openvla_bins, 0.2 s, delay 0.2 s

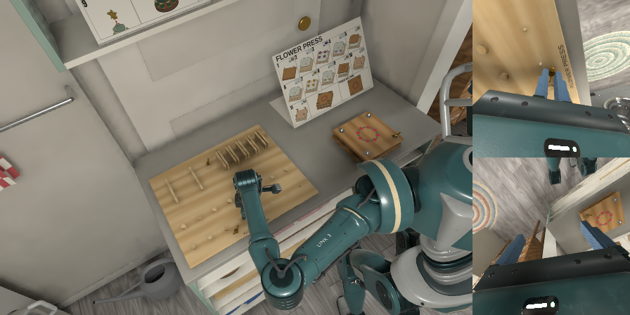R 718 -202 880, 12 60 79, -98 20 0, 110. L 54 188 1046, 13 59 80, -6 81 -59, 12. Base. Camera 980, -12 -60 -79

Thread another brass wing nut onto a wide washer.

128 128 128 128 128 128 255 128 128 128 128 128 128 1 128 128 128
